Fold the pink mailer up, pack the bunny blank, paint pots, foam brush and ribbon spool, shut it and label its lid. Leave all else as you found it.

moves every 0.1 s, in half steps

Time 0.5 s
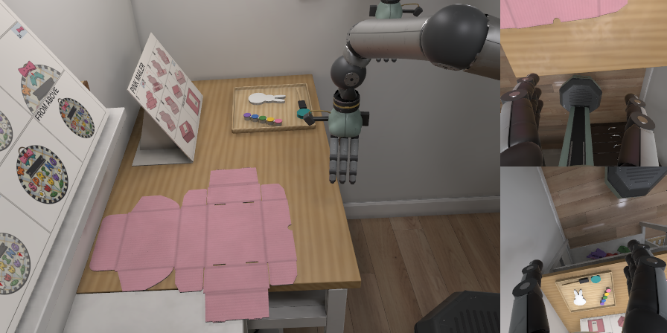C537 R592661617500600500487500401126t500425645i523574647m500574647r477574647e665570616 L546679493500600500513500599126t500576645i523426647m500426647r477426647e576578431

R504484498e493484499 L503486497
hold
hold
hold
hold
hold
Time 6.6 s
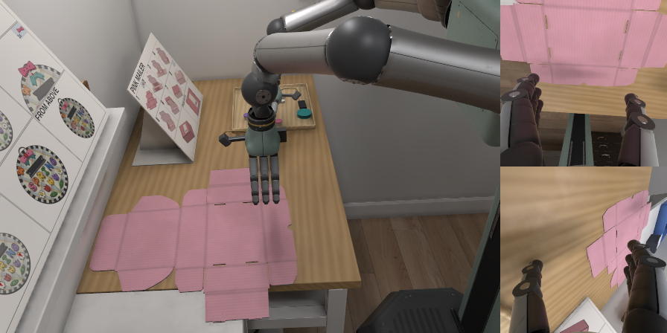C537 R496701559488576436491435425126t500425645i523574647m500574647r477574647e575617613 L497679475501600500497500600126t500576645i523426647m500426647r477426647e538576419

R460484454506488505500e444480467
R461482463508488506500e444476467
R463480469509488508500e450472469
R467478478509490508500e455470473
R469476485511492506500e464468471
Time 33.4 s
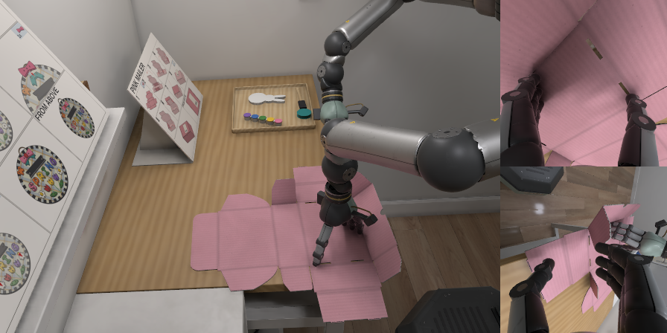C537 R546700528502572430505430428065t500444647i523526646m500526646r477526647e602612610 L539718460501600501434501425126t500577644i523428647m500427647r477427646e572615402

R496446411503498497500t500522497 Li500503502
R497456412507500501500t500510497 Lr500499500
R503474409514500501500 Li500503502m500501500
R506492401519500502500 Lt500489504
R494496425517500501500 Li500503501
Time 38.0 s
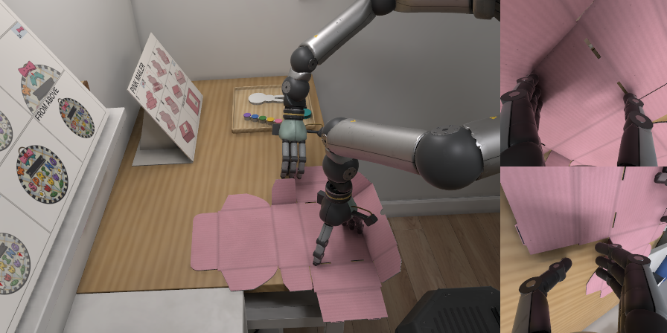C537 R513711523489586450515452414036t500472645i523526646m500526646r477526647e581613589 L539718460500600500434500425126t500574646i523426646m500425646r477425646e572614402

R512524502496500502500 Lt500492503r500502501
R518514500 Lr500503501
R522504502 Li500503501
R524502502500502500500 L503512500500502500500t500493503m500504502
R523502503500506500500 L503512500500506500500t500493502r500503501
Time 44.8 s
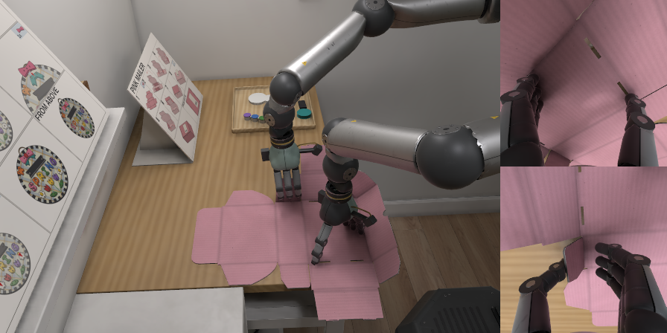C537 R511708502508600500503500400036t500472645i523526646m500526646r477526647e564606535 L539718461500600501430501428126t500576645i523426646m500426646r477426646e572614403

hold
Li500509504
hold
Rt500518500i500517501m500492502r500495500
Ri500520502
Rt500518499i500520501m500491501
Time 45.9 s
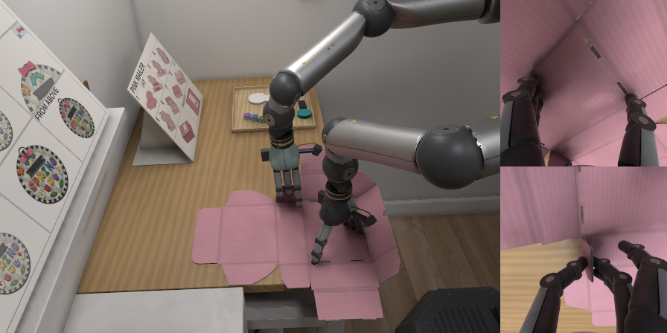C537 R511708502508600500503500400000t500498645i523560647m500514649r477521647e564606535 L539718461501600501430501428126t500576645i523426647m500426647r477426647e572614403

Rt500495498m500487496 Li500510503
Rt500490496 Lt500494503
Rt500491495m500489496 Lr500504502
Rt500491495
Rt500492498m500493497
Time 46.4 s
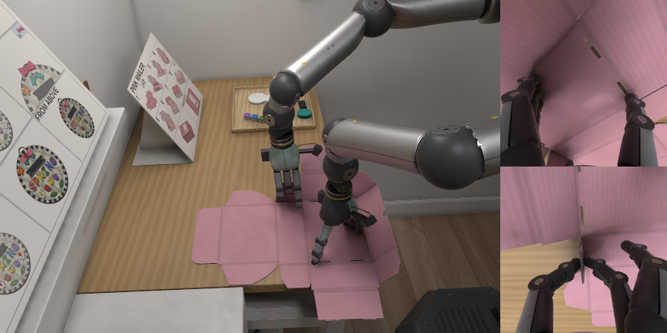C537 R511708501509600500503500400000t500488642i523564647m500506647r477521647e564606535 L539718461500600501430501428126t500576645i523426647m500426647r477426647e572614403

hold
Rt500498501 Lm500506502
Rt500501502
Rt500494504m500493494
Rt500503503m500486491
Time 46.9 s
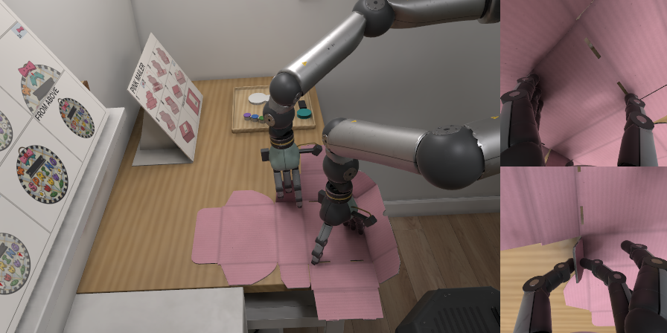C537 R511708501508600500503500400002t500482642i523564647m500501644r477521647e564606535 L539718461500600501430501428126t500576645i523426647m500426647r477426647e572614403

Rt500522494m500483490 Lm500506502
Rt500530485m500484489
Rm500484489 Lt500494502r500504501
Rt500525485m500482487
Rt500523487m500480487
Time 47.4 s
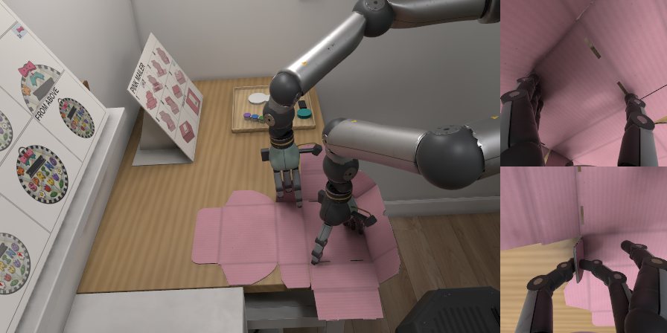C537 R511708502508600500503500400000t500485643i523564647m500499641r477521647e564606535 L539718461500600501430501428126t500576645i523426647m500426647r477426647e572614403

Lm500506502
Rm500479487
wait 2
R514498493505500507500
R527494489510502513500 Lr500503502
R537494489509506515500e498476537
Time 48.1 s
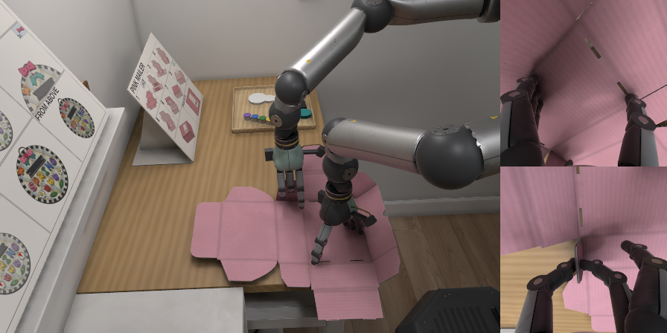C537 R513707501505600503502503400000t500485643i523564647m500499641r477521647e564604539 L539718461500600501430501428126t500576645i523426646m500426646r477426646e572614403

R542498490506506515500
R545504493504506517500
R546510494503506515500 Lt500494503r500504501
R545516498500506516500
R543520499498506519500
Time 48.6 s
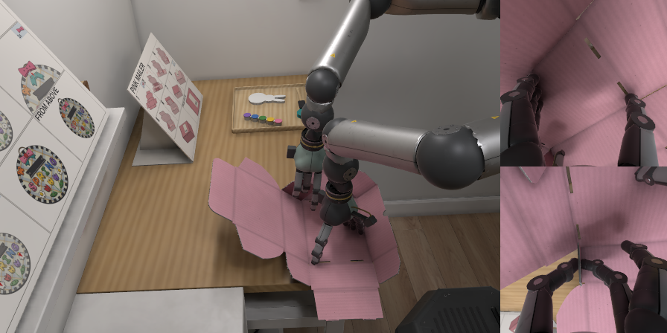C537 R522706499486599508495507400000t500487642i523564647m500501641r477521647e564600549 L539718461500600501430501428126t500576645i523426646m500426646r477426647e572614403

R541526500496506520500
R536528501498504519500
R527528502503504515500
R518526500510504510500
R511524499516506506500
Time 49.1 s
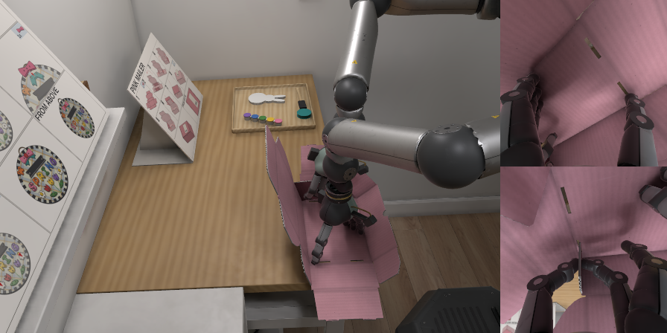C537 R529709499470595509490506401000t500487642i523564647m500501642r477521647e565602551 L539718461500600501430501428126t500576645i523426646m500426646r477426647e572614403

R506522499517506504500
R502520501514504501500
R500520503511502499500
R499518504
Lt500493502
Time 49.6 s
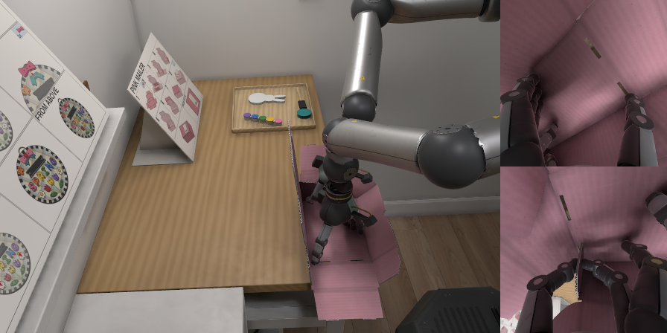C537 R531711498467592522486518403000t500487642i523564647m500501642r477521647e564605542 L539718461500600501431501428126t500576645i523426646m500426646r477426647e572614403

hold
hold
hold
Le506532499
Lt500493503e508542496
L501526496t500493502i500507502r500504501e509538495
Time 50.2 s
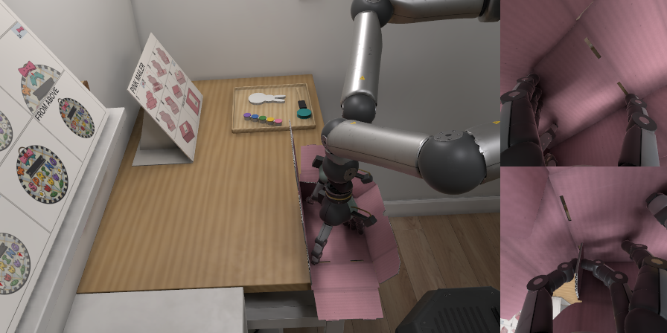C537 R531712498467592521486518403000t500487642i523564646m500501642r477521647e564605542 L539718461500600501431501428126t500576644i523426646m500426646r477426647e572617402

R496516505504500498500 L501514493t500492501i500507501m500507501r500506501e508520491
R496518505507500498500 L502500488t500489500i500510500m500510500r500509500e503502490
R496522505508500499500 L503484487500500500500t500487500i500512500m500512500r500512500e500480484
R498524506508500499500i500501501 L503468487t500488500i500512500m500511500r500511500e496462486
R498526509510502500500 L503454487t500492500i500510500m500510500r500510500e496458486
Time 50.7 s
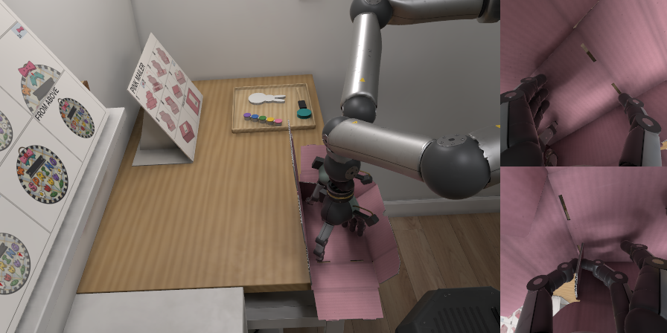C537 R531711498467592523486519403000t500487642i523563646m500501642r477521647e564605540 L540715458500600501431501428107t500563645i523439647m500439647r477438647e573615399

R498528509511502499500i500500502 L503452487t500494500i500511500m500510500r500510500e500456482
R498530509511502499500i500499503 L504454483502502501500t500495500i500511500m500511500r500511500e502454476
R500532510513502500500 L503460477504506501500t500494500i500512500m500511500r500511500e509464464
R500534510 L504468473509512502500t500493500i500512500m500512500r500511500e515480450
Re502520460 L507472467513518503500t500492500i500512500m500512500r500512500e524486437
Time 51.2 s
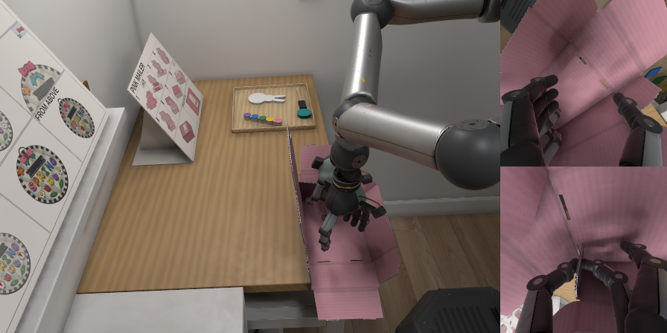C537 R531711497468592523487520403000t500487642i523562647m500501642r477521647e564605540 L541703453498600505427502432084t500555645i523455647m500454647r477454647e575604390

L509478461517522504500t500491500i500512500m500512500r500512500e535490423
L506480458522524505500t500490500i500512500m500512500r500512500
L510486456522526505500t500490500i500512500m500512500r500512500
L507484459522526505500t500490500i500505500m500505500r500506500
L507486459522526505500t500490500i500505500m500505500r500505500
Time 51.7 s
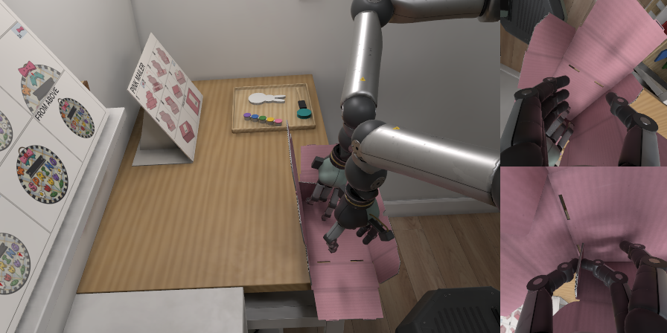C537 R531711497468592523487519403000t500487642i523562647m500501642r477521647e564604540 L544698443497598522414508449057t500544645i523470647m500470647r477469647e587603368

L503492461521526507500t500489500m500504500r500504500e547512443
L495500462521524507500t500488500
L490506465521522507500t500493499i500505499m500505499r500505499
L483514470522518508500t500480494i500511497m500511497r500512497
L478522474522516508500t500498500i500499500m500499500r500501500
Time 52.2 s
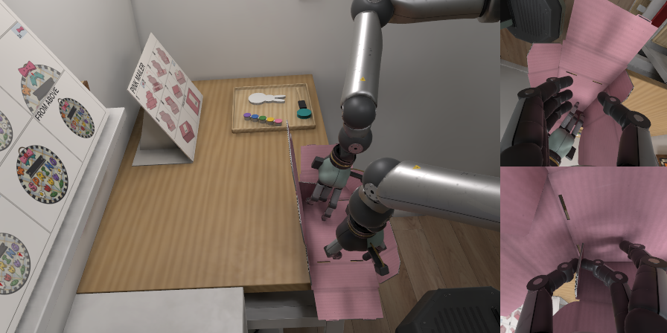C537 R531711497468592523487519403000t500487642i523562648m500501642r477521647e564604540 L543697433498591541405510472038t500531645i523475646m500475646r477475646e598606356

L471530476521516509500t500498500i500499500m500499500r500499500
L468532479522516511500t500504502i500494501m500494501r500494501
L468534479522516511500i500497501
L467532478520514511500
L468532479520514511500
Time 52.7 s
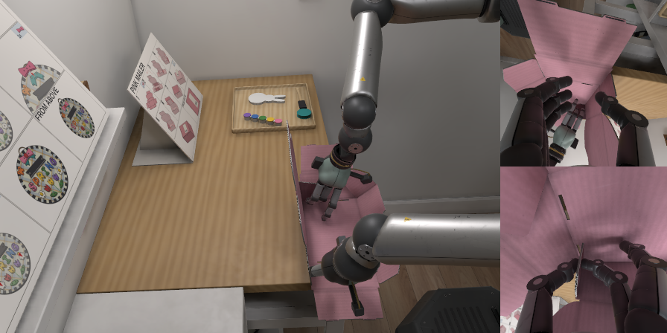C537 R531711497468592522487519403000t500487642i523562648m500501642r477521647e564604540 L536704426497580560401505488035t500527645i523474646m500474646r477475646e600613356

L470528483518512510500
L470524489513508506500
L473518496510504503500
L476514501507502501500
L480510509504500501500
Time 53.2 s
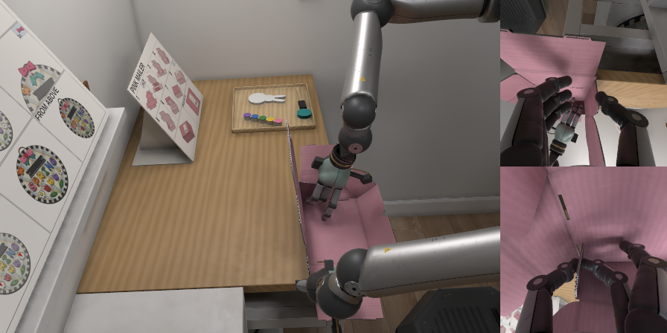C537 R531711497468592522487519403000t500487642i523562648m500501642r477521647e564604540 L527711423498570571400500497036t500527645i523474647m500474646r477474646e595618361

L487508525
L495504537502500501500
L509500539503500500500
L525498533503500500500
L541496526504500501500
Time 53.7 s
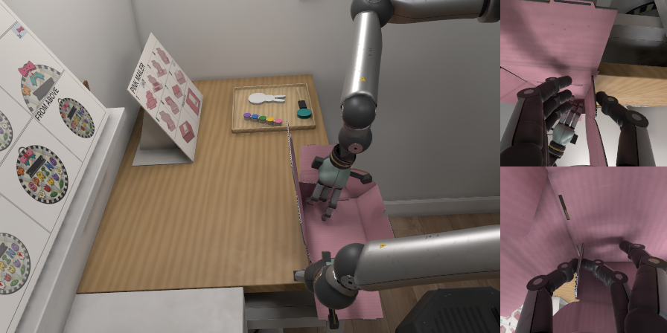C537 R531711497468592522487519403000t500487642i523562648m500501642r477521647e564604540 L528712431498569573400500497036t500528645i523474647m500474646r477474646e595621362

L546496520506500499500
L528498510
L506500505
hold
hold
